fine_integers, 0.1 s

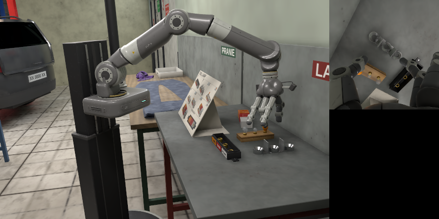R 725 257 129, 11 -10 -99, -22 -97 7, 88, tips 0 -57 176, 30 125 156, 0 55 178, -30 125 156. Base. Camera 1048 -925 533, -58 77 -28, 81 58 -6
72515,25733,12949,30331,-3247,1856,8808,0,-5677,17553,3034,12524,15645,0,5461,17791,-3034,12522,15647,0,0,0

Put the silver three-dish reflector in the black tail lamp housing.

72570,25938,12252,28899,-5927,2801,8814,0,-5711,17552,3034,12544,15677,0,5469,17796,-3034,12541,15680,-4,1,0
